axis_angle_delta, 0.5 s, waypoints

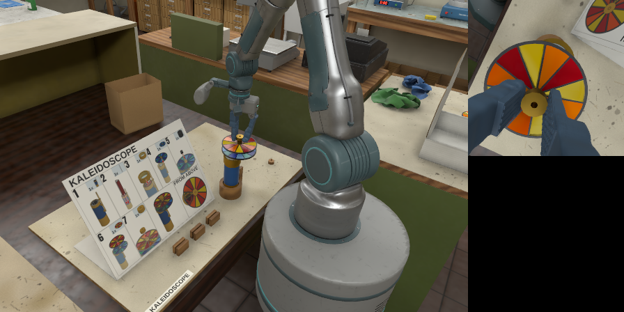R 445 -130 228, 0 1 -100, 93 37 0, 23. Camera -224 640 849, 54 -62 -57, -73 -68 5

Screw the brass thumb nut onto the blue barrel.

position: -0.1 -1.1 0.0; rotation: -0.01 0.01 -1.00 59.1; gripper: 1.9
